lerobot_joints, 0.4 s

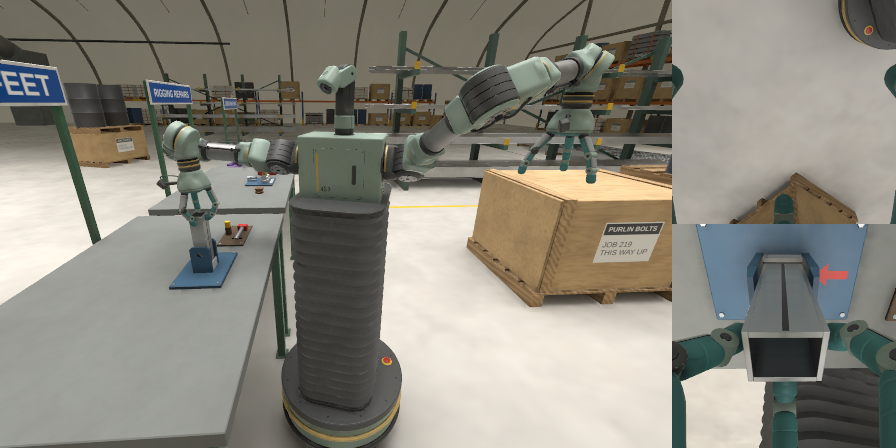R joints 132 87 -115 133 -115 124 17, 285 -385 185, -4 7 -100, -98 21 5, 39, tips 0 -33 146, 29 18 147, -12 8 141. L joints 123 19 61 99 13 124 97, 164 587 358, 0 0 -100, 0 -100 0, 142, tips 0 82 147, 71 -41 147, -71 -41 147. Torso joints 375. Base. Camera 1054 217 516, -91 -21 -37, -23 97 1
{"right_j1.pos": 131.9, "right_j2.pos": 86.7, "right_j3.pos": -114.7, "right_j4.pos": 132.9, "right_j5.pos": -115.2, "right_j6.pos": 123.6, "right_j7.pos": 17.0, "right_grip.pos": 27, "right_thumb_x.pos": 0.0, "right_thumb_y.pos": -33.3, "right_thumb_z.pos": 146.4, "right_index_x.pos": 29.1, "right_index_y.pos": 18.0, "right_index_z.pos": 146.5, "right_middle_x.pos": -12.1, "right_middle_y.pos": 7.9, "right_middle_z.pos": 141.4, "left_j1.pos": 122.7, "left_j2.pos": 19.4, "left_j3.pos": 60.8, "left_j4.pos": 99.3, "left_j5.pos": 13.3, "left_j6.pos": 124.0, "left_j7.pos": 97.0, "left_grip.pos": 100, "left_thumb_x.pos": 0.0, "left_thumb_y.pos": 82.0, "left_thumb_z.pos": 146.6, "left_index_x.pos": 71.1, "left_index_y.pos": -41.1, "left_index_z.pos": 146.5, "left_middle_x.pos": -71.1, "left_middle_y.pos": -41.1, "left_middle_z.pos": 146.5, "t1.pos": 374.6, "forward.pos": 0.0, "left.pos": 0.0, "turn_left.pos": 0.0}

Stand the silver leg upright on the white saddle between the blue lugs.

{"right_j1.pos": 131.8, "right_j2.pos": 86.8, "right_j3.pos": -114.8, "right_j4.pos": 132.9, "right_j5.pos": -115.2, "right_j6.pos": 123.5, "right_j7.pos": 17.0, "right_grip.pos": 32, "right_thumb_x.pos": 0.0, "right_thumb_y.pos": -37.7, "right_thumb_z.pos": 146.5, "right_index_x.pos": 32.4, "right_index_y.pos": 20.0, "right_index_z.pos": 147.0, "right_middle_x.pos": -15.5, "right_middle_y.pos": 9.8, "right_middle_z.pos": 141.7, "left_j1.pos": 122.7, "left_j2.pos": 19.4, "left_j3.pos": 60.8, "left_j4.pos": 99.3, "left_j5.pos": 13.2, "left_j6.pos": 124.0, "left_j7.pos": 97.0, "left_grip.pos": 100, "left_thumb_x.pos": 0.0, "left_thumb_y.pos": 82.0, "left_thumb_z.pos": 146.6, "left_index_x.pos": 71.1, "left_index_y.pos": -41.1, "left_index_z.pos": 146.5, "left_middle_x.pos": -71.1, "left_middle_y.pos": -41.1, "left_middle_z.pos": 146.5, "t1.pos": 374.6, "forward.pos": 0.0, "left.pos": 0.1, "turn_left.pos": 0.0}
